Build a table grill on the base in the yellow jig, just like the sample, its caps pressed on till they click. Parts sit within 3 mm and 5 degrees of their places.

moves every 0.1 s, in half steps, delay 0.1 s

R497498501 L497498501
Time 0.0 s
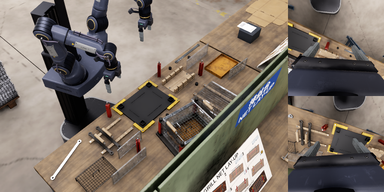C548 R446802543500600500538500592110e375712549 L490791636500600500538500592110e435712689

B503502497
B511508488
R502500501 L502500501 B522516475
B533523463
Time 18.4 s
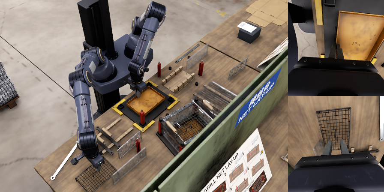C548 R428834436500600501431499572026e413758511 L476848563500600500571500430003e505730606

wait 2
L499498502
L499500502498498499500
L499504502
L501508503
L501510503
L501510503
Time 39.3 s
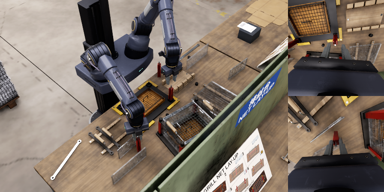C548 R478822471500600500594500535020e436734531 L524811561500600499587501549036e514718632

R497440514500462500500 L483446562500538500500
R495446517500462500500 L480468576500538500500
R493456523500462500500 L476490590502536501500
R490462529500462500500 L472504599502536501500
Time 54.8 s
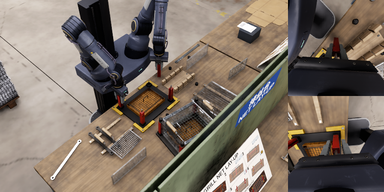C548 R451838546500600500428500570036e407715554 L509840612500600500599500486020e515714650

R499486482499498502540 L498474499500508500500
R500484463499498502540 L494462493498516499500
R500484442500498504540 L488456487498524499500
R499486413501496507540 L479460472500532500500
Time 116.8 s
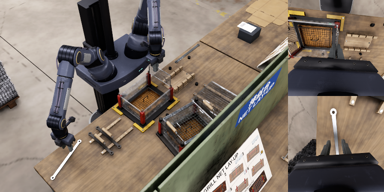C548 R386842468501600500590500456036e402734527 L503812578500600500569500572004e502710644

L501524503
L500522504
L498516504
L499506502
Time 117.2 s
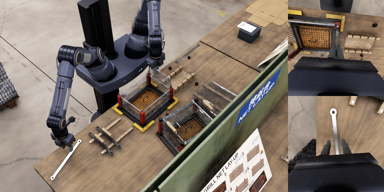C548 R386842468501600500590500456036e402734527 L503817578500600500569500572004e502711641

hold
L501498503
hold
L500500504
R501506503 L499512502
R501516503499498502500 L499528502
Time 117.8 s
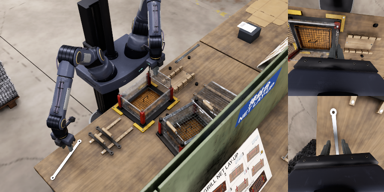C548 R386842468501600500590500456036e402734527 L503818578500600500569500572004e502711640

R498530504 L501546503
R498542504 L501558503
R499548502 L500560504
R501546503 L501552503
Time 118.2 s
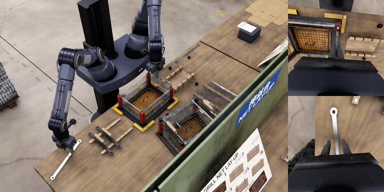C548 R386850468500600500590500457036e403739523 L503829578500600500569500572004e502714632

R499532502 L500536504
R499518502 L499518502
hold
L501500503
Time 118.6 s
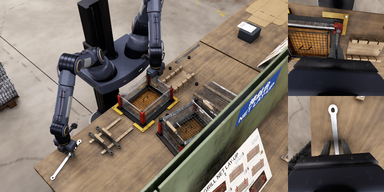C548 R386856468500600500590500457036e402742521 L503835578500600500569500572004e503716628

R501498503
R501498503500500500464 L501502503498500499518
hold
hold
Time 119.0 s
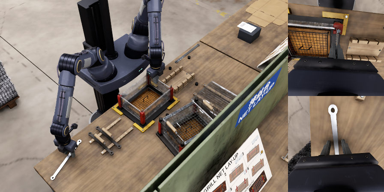C548 R386856468500600500590500457033e402742521 L504835578500600500569500572004e503716628

hold
L498498504
hold
hold
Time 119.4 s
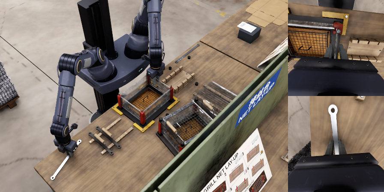C548 R386856468500600500590500457016e402742521 L503836578500600500569500572022e503716628

hold
R501484503 L501486503500502500500
R502466505 L501468503500506500500
R510438508499502502500 L503446508500514500500
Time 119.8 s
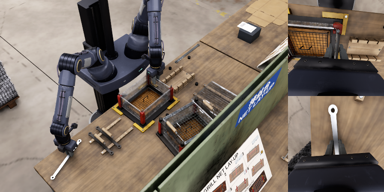C548 R387853468500600501590500457016e403740522 L504832578500600500571500570022e503715630

R520418515497504501500 L505430513500522500500
R538412524498506499500 L513424521500530500500
R555420535500508500500 L519430532500534500514
R572438545500506500500 L529446544502536501500
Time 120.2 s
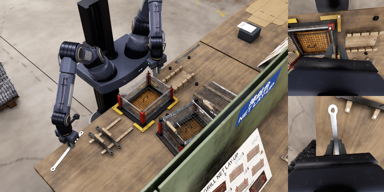C548 R392838472500600499589500454016e405731530 L506819581500600499582500557022e504712641

R585454552500506500500 L537462558502538501500
R590466554500506500500 L545482570500538500500
R594474556500506500500 L552496580500538500500
R595476558500506500500 L556510586501536498500
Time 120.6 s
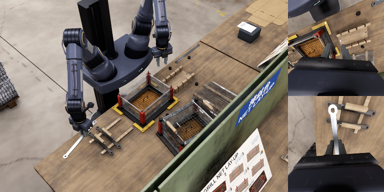C548 R414829484499600499586500449016e409719544 L516812597500600500596500528036e507710662

R595476558501504498500 L559518589501534498500
R595478558501504498500 L559524593500534500500
R593478558500506500500 L560526592500536500500
R597478559500506500500 L561526594503536499500
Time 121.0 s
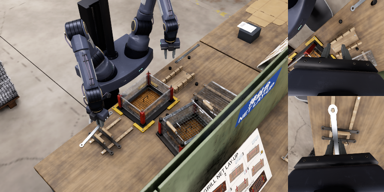C548 R434824497499600500584500445016e411715552 L529817616500600500600500502036e506711675

R595476558500506500500 L560524592501534498500
R596476557 L562524592501536498500
R595476558501504498500 L561526594500536500500
R593478558501506498500 L562526592500536500500
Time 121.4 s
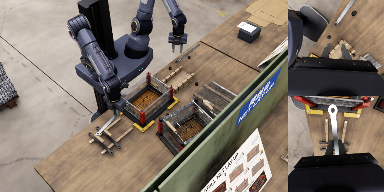C548 R455820509499600500582500442016e415713556 L542823636499600500597500476036e504712680

R595478558500506500500 L563526595501536498500
R596478557500506500500 L561524594501536498500
R593478558500506500500 L560524592503534499500
R593478558 L561528588501534498500
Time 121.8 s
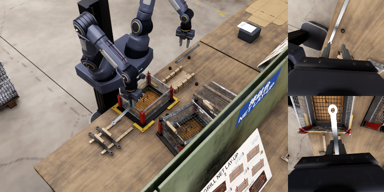C548 R476815521499600500579501438016e423713558 L555829656499600500588501452036e507712678

R595478558499504497500 L558532584501536498500
R594478556501506498500 L545538568501530498500
R592480555500506500500 L533542552501524498500
R586494553500506500500 L519538532501518498500
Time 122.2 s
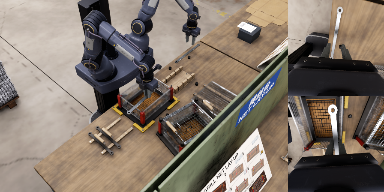C548 R496811533499600500576500435016e435714562 L565837671500600500575500434036e519715673

R576510546500506500500 L507528514501510498500
R554526533498506499500 L499514502
R532536522499506497500
R511530509501506498500
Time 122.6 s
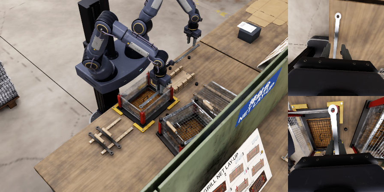C548 R509815541499600499574500432016e444717564 L566841673500600500572500430036e523717672

R500518500
hold
R496500498
hold
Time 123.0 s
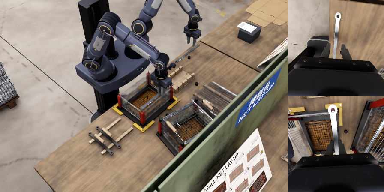C548 R510819541500600500572500431016e448718564 L566841673500600500572500431036e522717671

hold
hold
hold
R494498498 L496496498
R494500498 L497496497
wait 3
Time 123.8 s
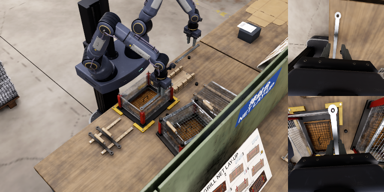C548 R510819541500600500572500431016e448718564 L566841672500600500572500431036e522717671

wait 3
R496500500
R496502500
R496508498
R498514499
R497518501
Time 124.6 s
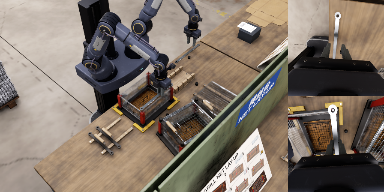C548 R509821541500600500572500431016e448719563 L566841672500600500572500431036e522717671

R497520501
R498516499498500499500
R498508499
R497502501
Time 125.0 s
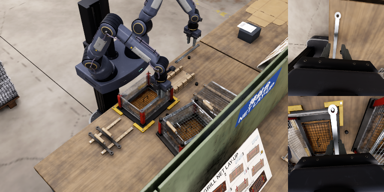C548 R509825541500600500572500431016e450720563 L566841672500600500572500431036e522717671

hold
hold
hold
R496500498 L497506501
L497518503
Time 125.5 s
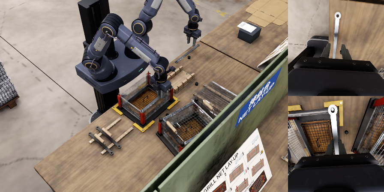C548 R509825541500600499572500431016e450720563 L566841672500600500572500431036e523717671

R497500501 L495534502
R497500501 L495546502e544524481
L497552501500502500500
L497550501
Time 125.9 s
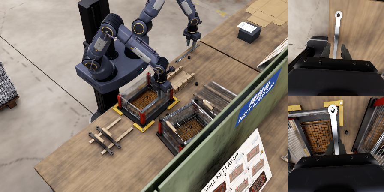C548 R509826541500600500572500431016e451720563 L566849673500600500572500430036e531722668

R496500500499500502500 L497536501
L497520501
hold
hold
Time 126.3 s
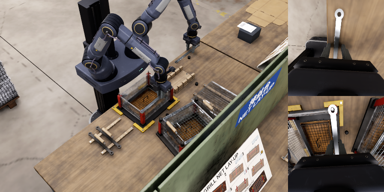C548 R509826541500600500572500431016e451720563 L566856673500600500571500430036e536725668

L498498499
R498500499500500500515 L497498501500500500464
hold
L498498499
hold
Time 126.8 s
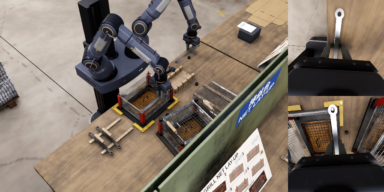C548 R509826541500600500572500431016e451720563 L566856673500600500571500430022e536725668

hold
hold
hold
hold
R496486500500498500500 L497486501
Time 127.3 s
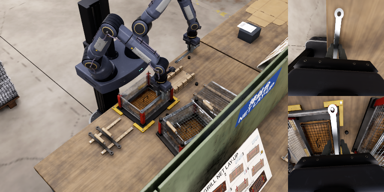C548 R509826541500600500572500431031e451720563 L566856673500600500571500430016e536725668

R493472497500492500500 L496468498
R484458491500484500500 L492442494
R470452483500474500505 L487420490
R453460472500468500500 L479406478
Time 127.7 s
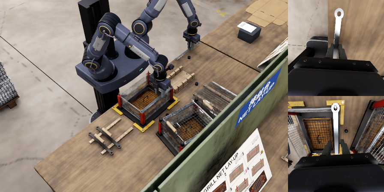C548 R506818539500600499580500440031e445717562 L565845672500600500571500430016e526718670

R438476462500464500500 L468406467
R427490453500462500500 L457416452
R422494448500462500500 L444428440
R418496447500462500500 L434444430
